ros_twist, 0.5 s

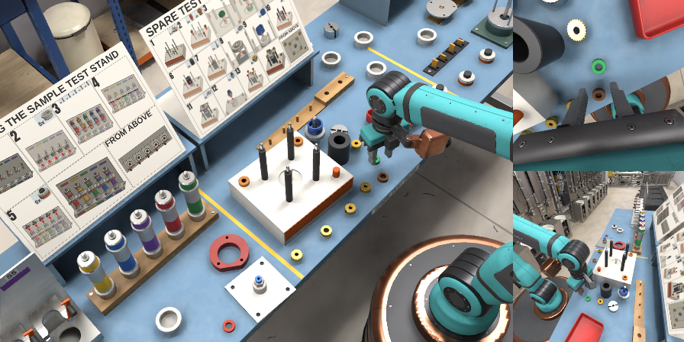R 384 -105 58, 0 0 -100, -56 -83 0, 38. Camera 134 782 1216, 35 -49 -80, -86 -50 -7

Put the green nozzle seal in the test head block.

twist: {linear: {x: 0.019, y: -0.017, z: -0.037}, angular: {x: 0.00, y: 0.00, z: 0.00}}
gripper: {position: 0.038}
